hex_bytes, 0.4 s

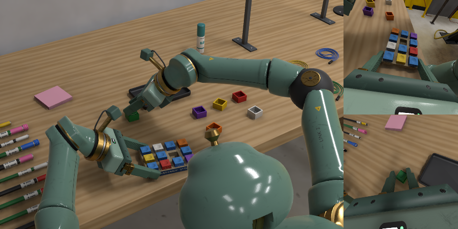R -100 766 1087, -68 70 22, 32 1 95, 29. L -51 789 901, 81 53 26, 31 0 -95, 88. Camera 804, 0 59 81, 100 -1 0

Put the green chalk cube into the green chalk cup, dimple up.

7E77FC818815842802C3E801800801800800800379
